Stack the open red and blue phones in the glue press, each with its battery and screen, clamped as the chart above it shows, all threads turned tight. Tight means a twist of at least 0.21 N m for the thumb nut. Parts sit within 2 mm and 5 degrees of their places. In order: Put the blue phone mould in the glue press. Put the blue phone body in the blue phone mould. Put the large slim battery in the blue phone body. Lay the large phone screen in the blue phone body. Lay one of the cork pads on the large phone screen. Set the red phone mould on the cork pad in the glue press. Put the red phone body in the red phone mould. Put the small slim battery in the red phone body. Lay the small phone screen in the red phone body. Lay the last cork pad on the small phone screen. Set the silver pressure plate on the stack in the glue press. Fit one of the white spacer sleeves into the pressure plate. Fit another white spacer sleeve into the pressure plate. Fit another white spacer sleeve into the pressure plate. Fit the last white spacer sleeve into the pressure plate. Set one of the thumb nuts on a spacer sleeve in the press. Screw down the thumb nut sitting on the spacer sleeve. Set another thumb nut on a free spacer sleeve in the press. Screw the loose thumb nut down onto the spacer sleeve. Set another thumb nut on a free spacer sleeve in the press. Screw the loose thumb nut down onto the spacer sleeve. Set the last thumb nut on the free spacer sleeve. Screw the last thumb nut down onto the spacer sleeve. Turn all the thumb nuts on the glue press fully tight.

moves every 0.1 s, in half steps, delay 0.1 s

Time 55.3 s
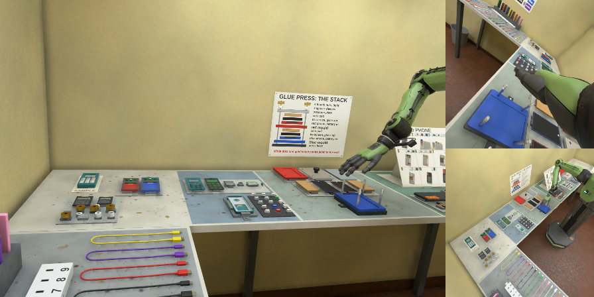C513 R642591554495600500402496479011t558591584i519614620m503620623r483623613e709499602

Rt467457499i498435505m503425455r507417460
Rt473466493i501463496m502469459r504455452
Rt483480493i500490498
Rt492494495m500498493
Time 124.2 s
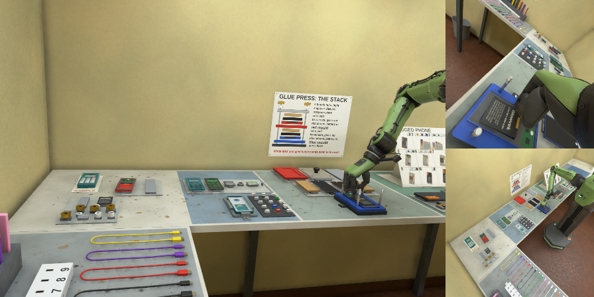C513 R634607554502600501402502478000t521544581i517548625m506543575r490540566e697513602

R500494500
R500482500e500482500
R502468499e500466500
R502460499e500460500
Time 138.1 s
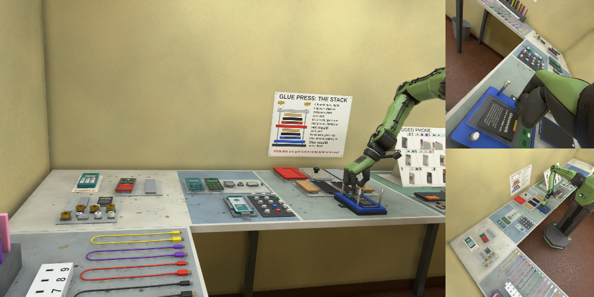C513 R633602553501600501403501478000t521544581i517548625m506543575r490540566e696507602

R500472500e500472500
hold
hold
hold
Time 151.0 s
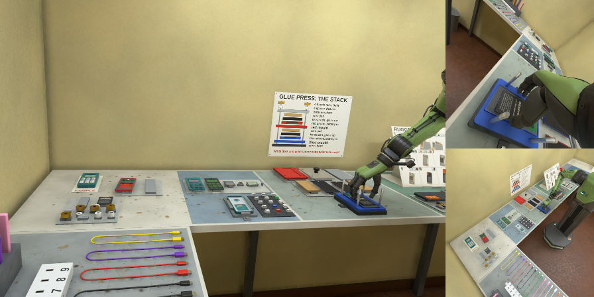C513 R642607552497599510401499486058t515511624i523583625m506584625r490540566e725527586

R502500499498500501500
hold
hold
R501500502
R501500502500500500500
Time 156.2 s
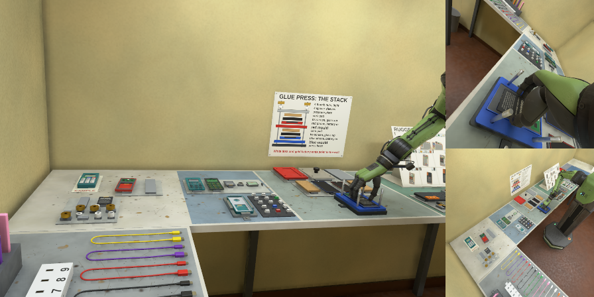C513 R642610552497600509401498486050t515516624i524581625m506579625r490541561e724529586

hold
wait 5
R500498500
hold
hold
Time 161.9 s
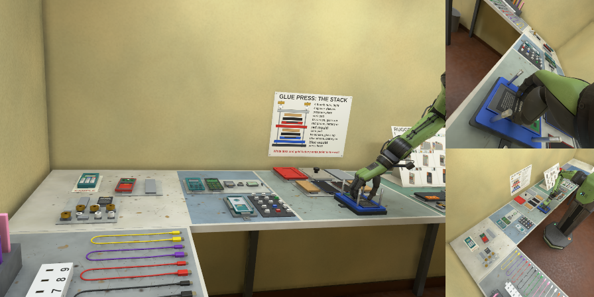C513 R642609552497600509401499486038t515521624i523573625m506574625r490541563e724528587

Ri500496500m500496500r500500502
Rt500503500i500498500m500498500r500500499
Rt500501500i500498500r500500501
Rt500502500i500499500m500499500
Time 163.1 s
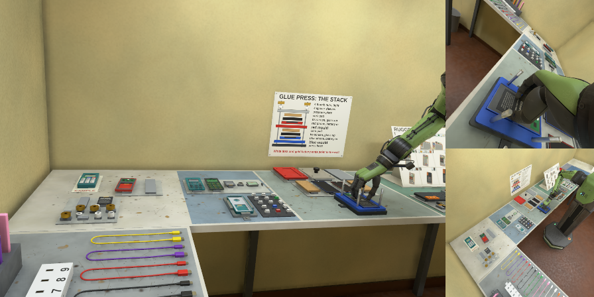C513 R642609552497600509401499486030t515524624i523569625m506570625r490540566e724528587

R500470500e500470500
R502456499e496454506
R502444499e491444510
R502442499e488440512
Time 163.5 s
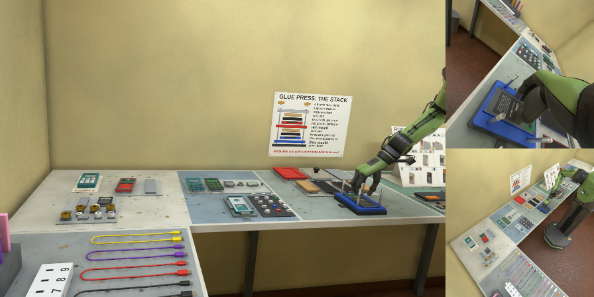C513 R642602552498600509401499486030t515524624i523569625m506570625r490540566e723519588

R500450500e494448507
R501452502e497452503
R501454502e500456500
R502460499e506462493
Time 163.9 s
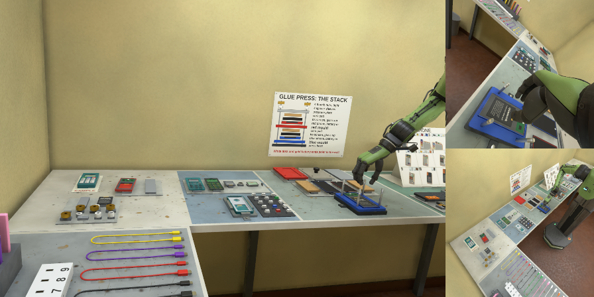C513 R642591552498600509401499486030t515524624i523569625m506570625r490540566e722508588

R502472499e513476485
hold
hold
hold
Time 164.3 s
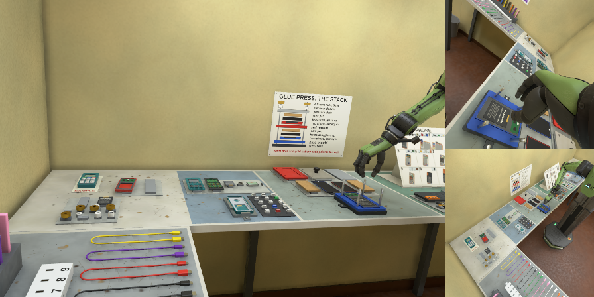C513 R643586552497600509401498486030t515524624i523569625m506570625r490540566e724505586

hold
hold
R490510526498498501500t500495500i500506500m500505500
R480520557t500486500i500514500m500513500
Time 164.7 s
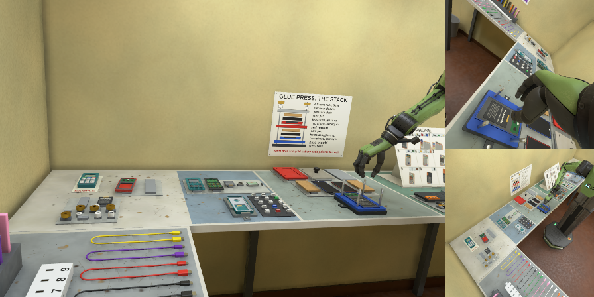C513 R642586552497600509401498486030t515524624i523569625m506570625r490540566e722504588

R469524582496496502500t500481500i500519500m500519500
R462518591494496501500
R458508598494496501500
R457498596496496500500
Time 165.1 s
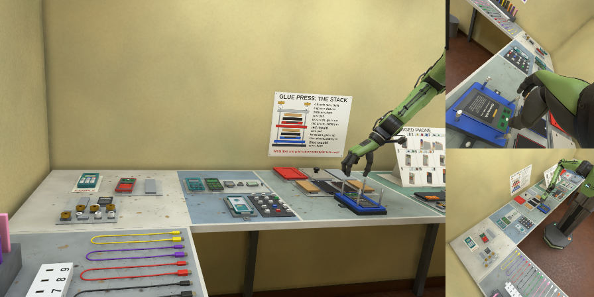C513 R635590570496600505401497483067t515506624i523588625m506588625r490540566e708492598

R455486590496494500500
R455478586495494498500
R456474574
R463474558497498499500
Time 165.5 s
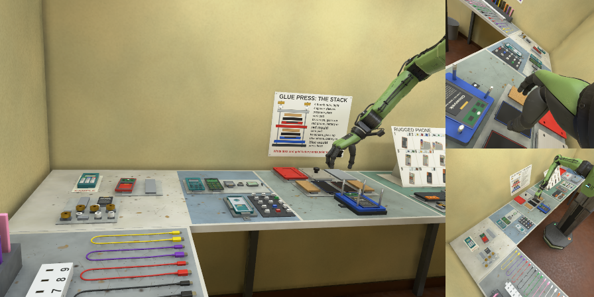C513 R626587589497600501402498479070t515505624i523589625m506589625r490540566e694482603

R470478542497498499500
R481482530499498498500
R489490516
hold
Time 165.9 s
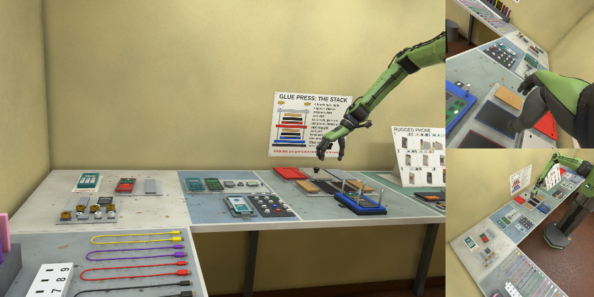C513 R621583598498600499402498478070t515505624i523589625m506589625r490540566e688477603

R500500500
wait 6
R500502500
R500512500e500514500
R500528500e500528500
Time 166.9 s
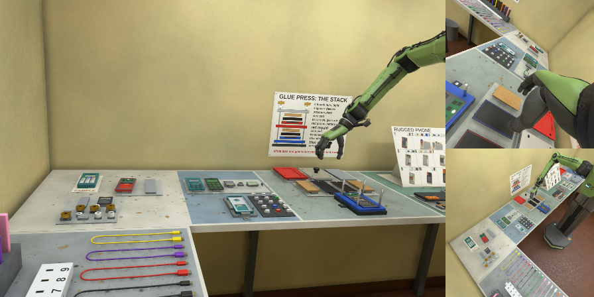C513 R620583598498600500402498478070t515505624i523589625m506589625r490540566e688478603

R499542498e502540499
R499552498e506550499
R498556501e511554500
R498554501e508552499
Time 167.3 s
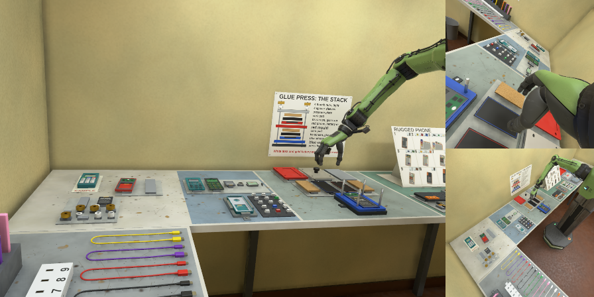C513 R621592598498600500402498478070t515505624i523589625m506589625r490540566e689488603

R496552500e504548500
R496552500e502546499
R494552501e502546499
R496550500e500544500
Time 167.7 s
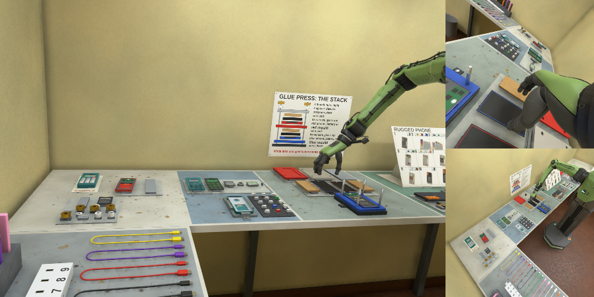C513 R621602598498600500402498478070t515505624i523589625m506589625r490540566e690499603

R496552500e502546499
R496552500e502546499
R496546500e496542500
R496534500e489532500
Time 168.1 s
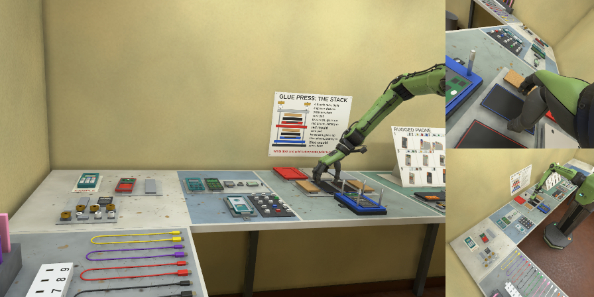C513 R621612598498600500402498478070t515505624i523589625m506589625r490540566e689508603

R496518500e494516501
hold
hold
hold
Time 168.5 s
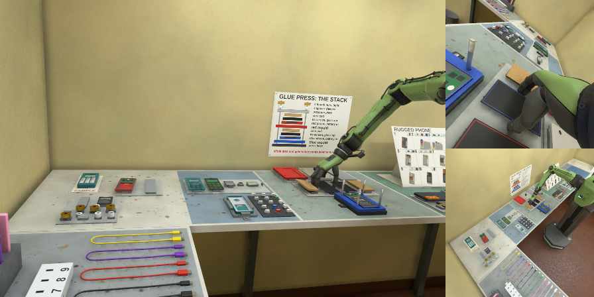C513 R620616598499600500402499478071t515503624i523589625m506589625r490540566e688510603

hold
Rt499501500
hold
Rt499502500
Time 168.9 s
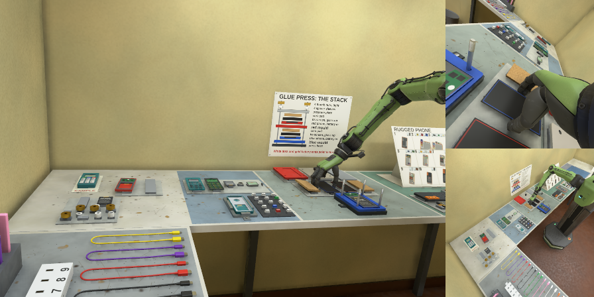C513 R620616598499600500402499478071t515504624i523589625m506589625r490540566e688510603

Rm500500501
hold
R502500499
hold
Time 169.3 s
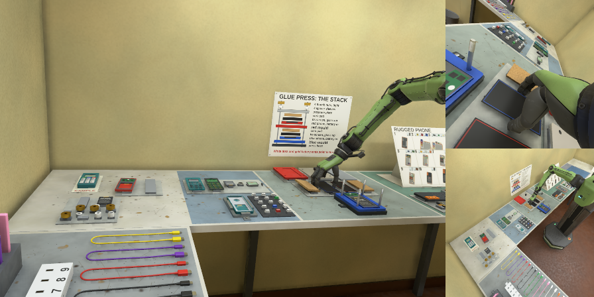C513 R620616598499600500402499478070t515504624i523589625m506590626r490540566e688510603

hold
R500500500t501500500
hold
Rt501499500m500499499
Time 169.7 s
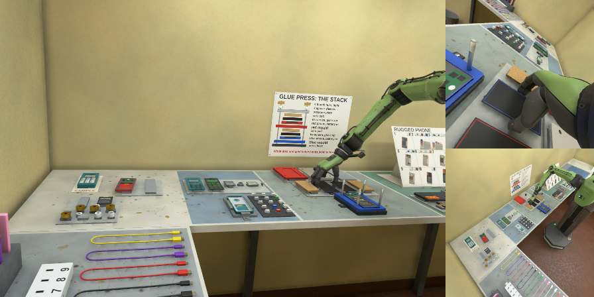C513 R620615598498600500402498478069t515505624i523589625m506589625r490540566e688510603

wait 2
R503500501
R503500501499500498500t500504500i500497500m500497500
R503500501t500505500i500495500m500495500
Rt500505500
Rt500502500i500499500m500499500
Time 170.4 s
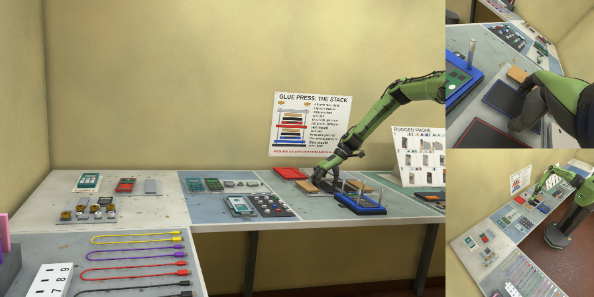C513 R621616598499600499402499478065t515507624i523586625m506586625r490540566e688510603

Rt500507500i500498500m500498500r500500498
Rr500500497
Rt500507500i500497500
Rt500507500m500497500r500500497
Rr500500497
hold
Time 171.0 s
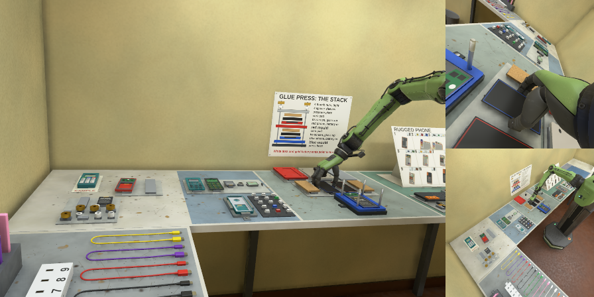C513 R621616598499600499402499478064t515508624i524586625m506586625r490540563e688510603

Rr500501498
hold
R502492499e502494499
R502480499e502482499
R500466500r500501499e502468499
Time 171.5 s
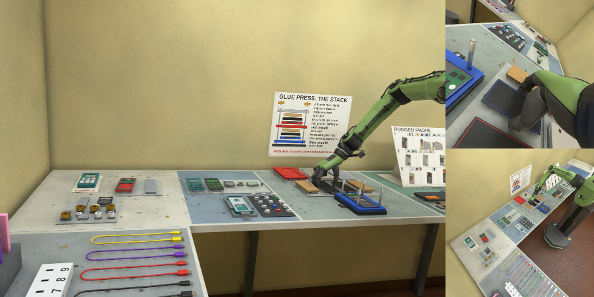C513 R621614598499600499402499478063t515508624i524586625m506586625r490541560e688508603

R500454500e498458501
R502444499e492450501
R502442499e492448501
R504444498e496452500
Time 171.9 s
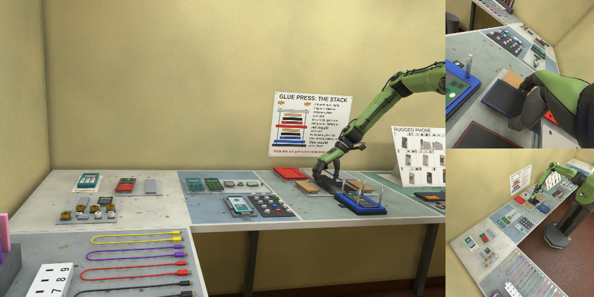C513 R620605598500600499403499478063t515508624i524586625m506586625r490542559e687498603

R504444498e498454501
R506444499e498454501
R506446499e500456500
R506446499e500456500
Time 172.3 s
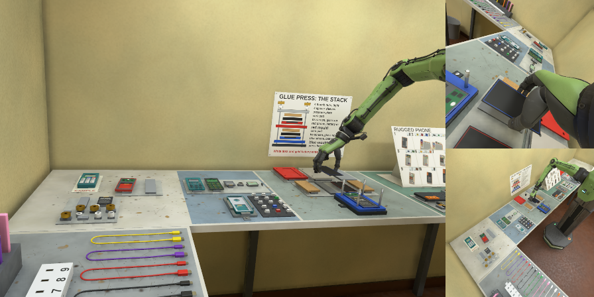C513 R620595598500600498403500477063t515508624i524586625m506586625r490542559e686487603

R505446498e500456500
R505448498e502456499
R505458498e509462500
R504470500e509474500
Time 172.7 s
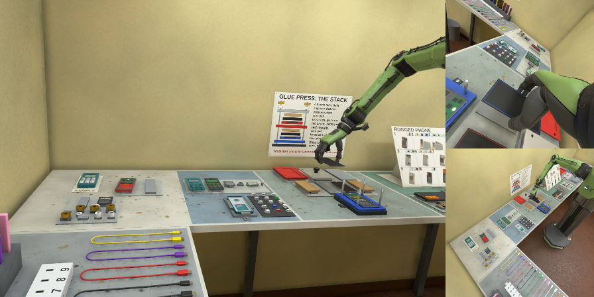C513 R620585598500600499403499478063t515508624i524586625m506586625r490542559e687478603

hold
R500500500
hold
hold
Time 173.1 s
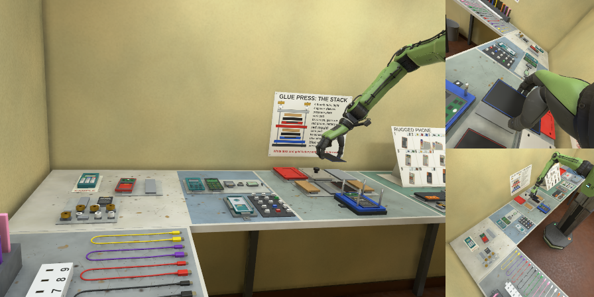C513 R621583598499600499402499478063t515508624i524586625m506586625r490542559e688477603

hold
R514510476501500502500
R527524453503500503500
R540530432508500503500
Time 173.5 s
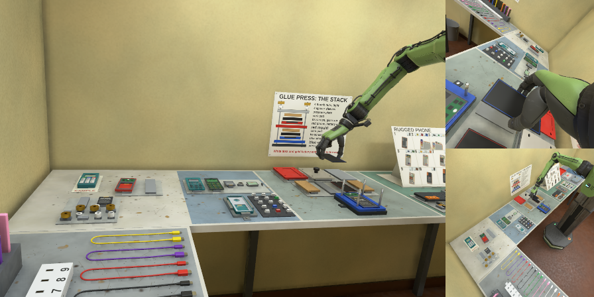C513 R623584595499600500402499478063t515508624i524586625m506586625r490542559e692480603

R543526420510500502500
R544518412510500502500
R543510409508500503500t502507500
R539500410507500501500
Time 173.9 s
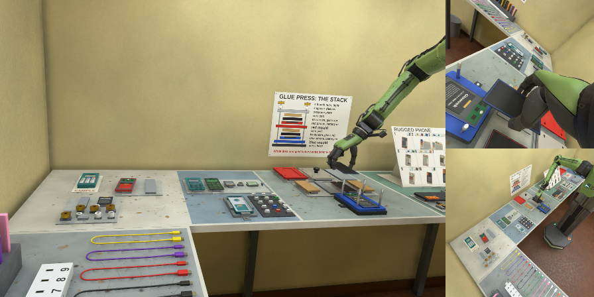C513 R632589578497600507402498478063t515508624i524586625m506586625r490542559e705490599

R534490415509500500500
R529484428
R523482439504500500500
R519484454504500500500t499506500
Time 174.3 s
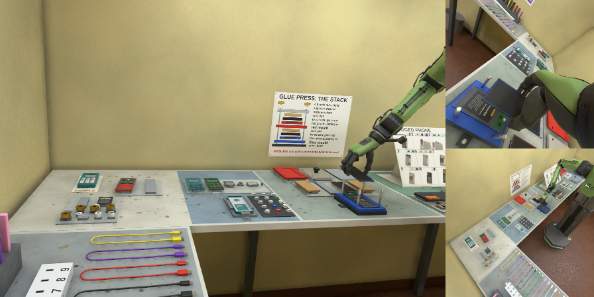C513 R638588562496599512402499478063t517508624i524586625m506586625r490542559e716498593

R514486467504500498500e525518482
R508492483
R502498495
hold
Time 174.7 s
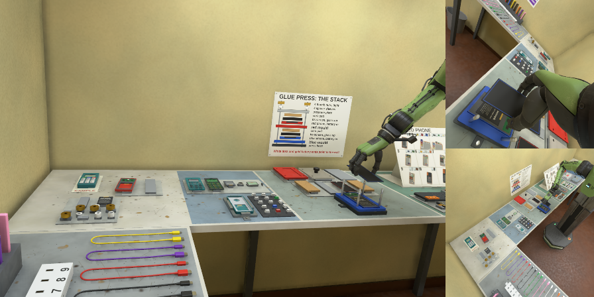C513 R641585556497599514402500478063t516508624i524586625m506586625r490542559e720501591

hold
hold
hold
hold
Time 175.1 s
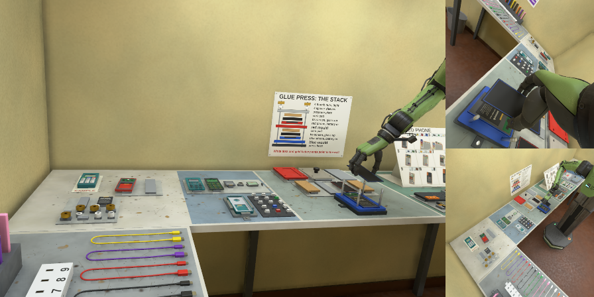C513 R641585556497599514402500478063t516508624i524586625m506586625r490542559e719501591

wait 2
R499504498
R499516498e502518499
R500530500e503534497
R500544500e509548491
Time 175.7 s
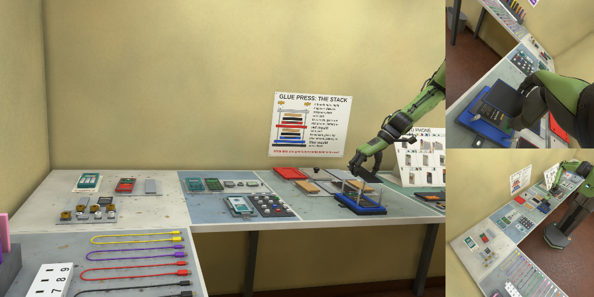C513 R641588556497599514402500478063t516508624i524586625m506586625r490542559e720504591

R499556498e514560487
R497556499e512560488
R497548499e503548497
R497544499e498542501
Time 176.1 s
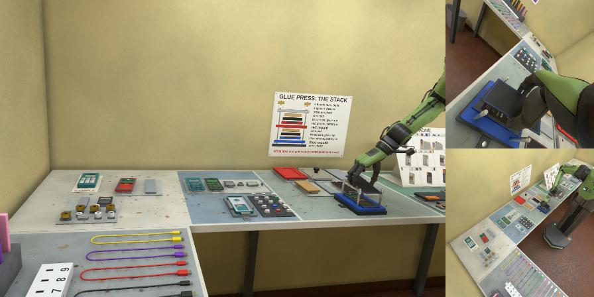C513 R641599556496599514402499478063t516508624i524586625m506586625r490542559e721516589

R499544498e498544501
R499540498e494538507
R499526498e486524513
hold
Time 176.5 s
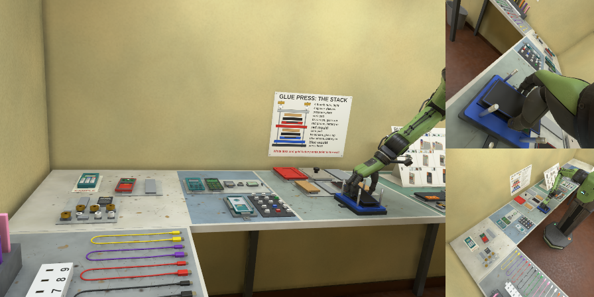C513 R641608556496599514402500478063t516508624i524586625m506586625r490542559e720524590

hold
hold
hold
hold
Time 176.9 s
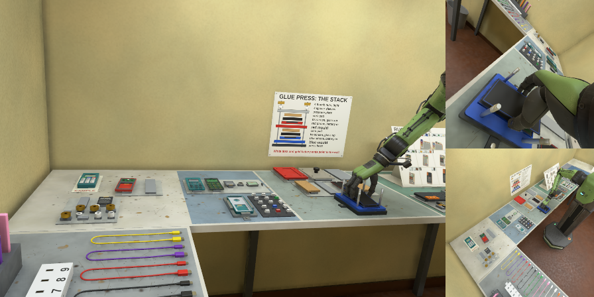C513 R641608556497599514402500478063t516508624i524586625m506586625r490542559e719524591

hold
hold
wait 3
R500500500502498499500
hold
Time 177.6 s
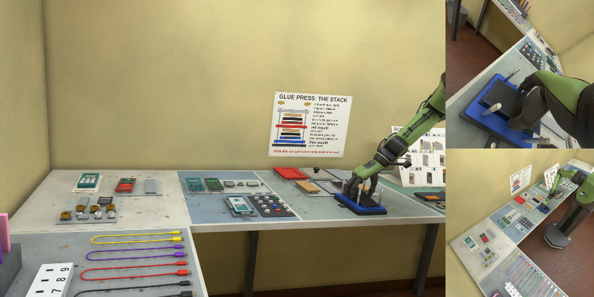C513 R641608556497599514402500478063t516508624i524586625m506586625r490542559e719524591

R500500500503500501500
R499502498504500500500
R499504498
R501504497503500501500
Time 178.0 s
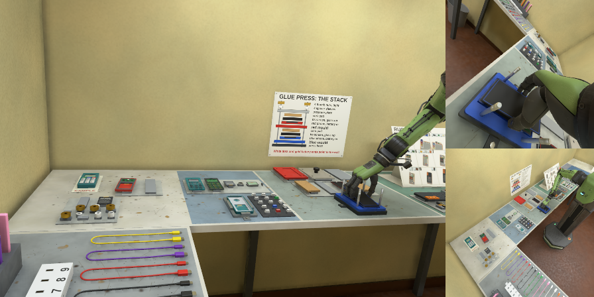C513 R641608556496599517403500478063t516508624i524586625m506586625r490542559e721526589

hold
hold
hold
R500500500502500499500t499506500
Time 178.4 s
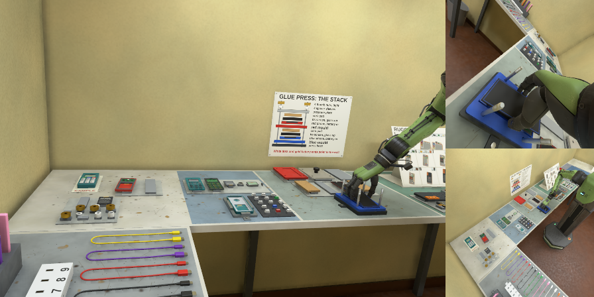C513 R641609556496598518403500478063t516508624i524586625m506586625r490542559e722527588

R501500497
hold
Rt500505500
Rt500502500i500499500m500499500
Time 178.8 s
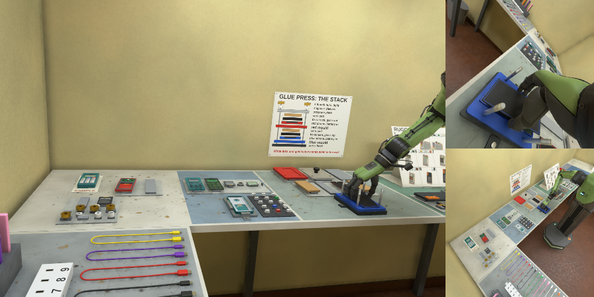C513 R641609556496598518403500478063t515508624i524586625m506586625r490542559e723528587

Rt500499500i500501500m500501500
Rt500498500i500502500m500502500
Rt500497500i500503500m500503500
Rt500498500
Ri500501500m500501500r500499503
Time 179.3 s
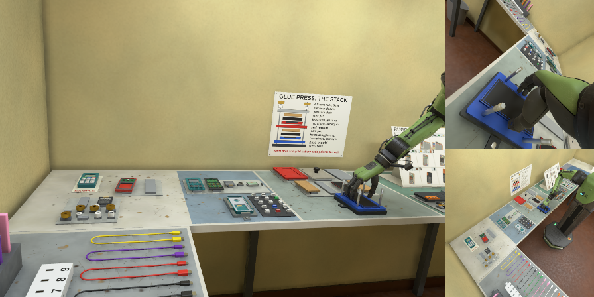C513 R641609555496598518403500478068t515505624i524588625m506588625r490542559e723528587

Rr500499504
Rr500499505
Rr500499504
hold
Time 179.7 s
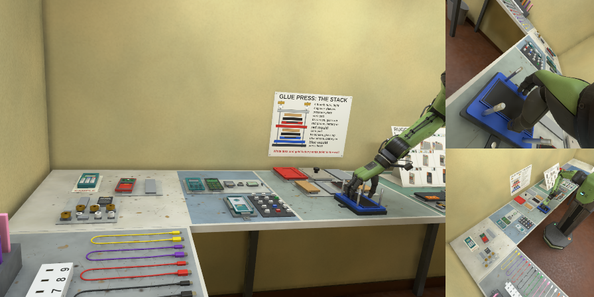C513 R641609556496598518403500478070t515505624i524589625m506589625r490541564e723528587

hold
R500490500r500500501e503494497
R500474500e503478497
R499458498e500460500
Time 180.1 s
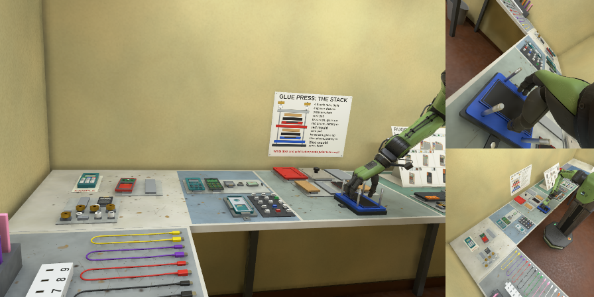C513 R641606556496598518402500478070t515505624i524589625m506589625r490540566e723525587

R500448500e492448508
R500446500e490444511
R500450500e495450504
R502454499501500502500e500456500
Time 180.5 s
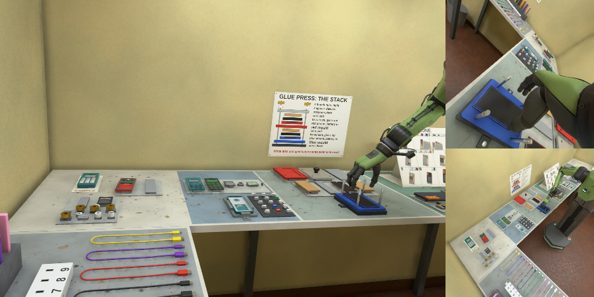C513 R641595555497598518403501478070t515505624i524589625m506589625r490540566e721514589

R502462499e509464491
R502476499e511478486
hold
hold
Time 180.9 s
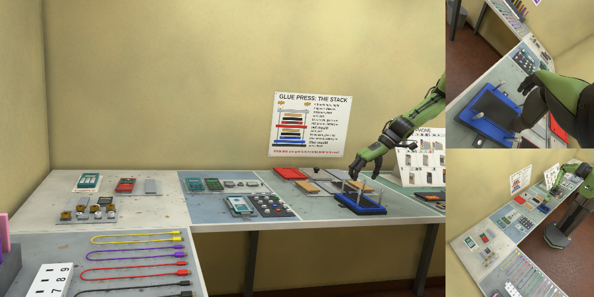C513 R641590555496598519403500478070t515505624i524589625m506589625r490540566e723509587

R498500501
R498498501
hold
R491500510t500502500i500499500m500499500
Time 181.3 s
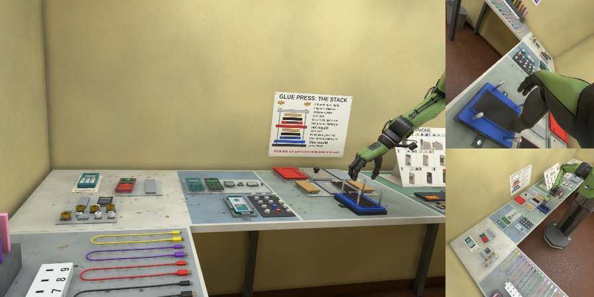C513 R641590556496598519403500478070t515505624i524589625m506589625r490540566e723509587

R478502534496500502500t500507500i500497500m500497500r500500498
R461502559493500503500t500502500i500499500m500499500r500499500
R446498575490500502500t500506500i500497500m500497500r500500499
R435490579490500502500t500499500i500499500m500499500r500500501
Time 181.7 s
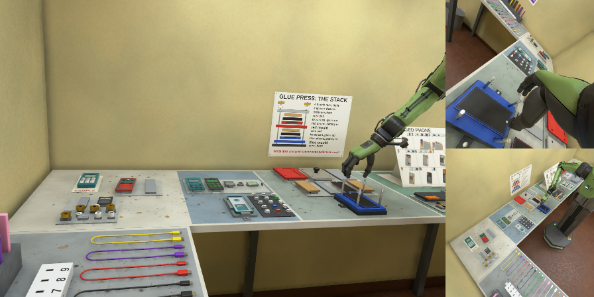C513 R634590566495599514403498478064t515509624i524587625m506587625r490540565e710499596

R431480577490500502500
R431470570491500500500
R428462565491500500500
R426456559492500497500
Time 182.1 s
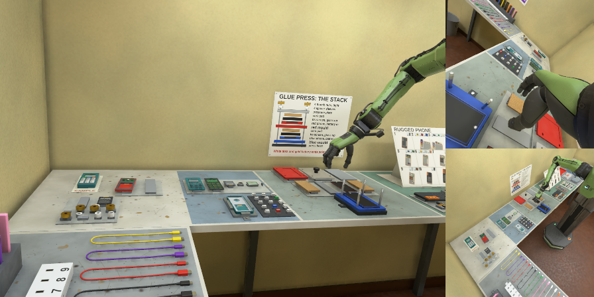C513 R619584581494600507403496477063t515508624i524586625m506586625r490540566e691483603

R427452552492500497500
R433452541492500497500
R443454530495500498500
R453460521497500497500
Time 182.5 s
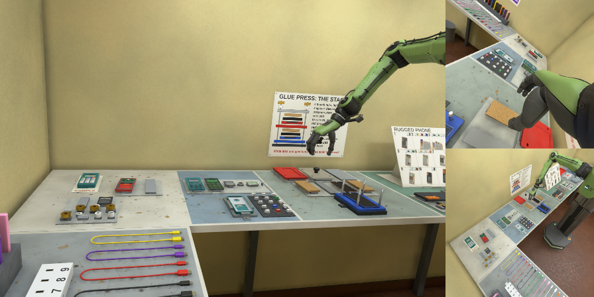C513 R605574591497600501403497477063t515508624i524586625m506586625r490540566e675471603

R465468515497502497500
R477480508
R490490502
hold
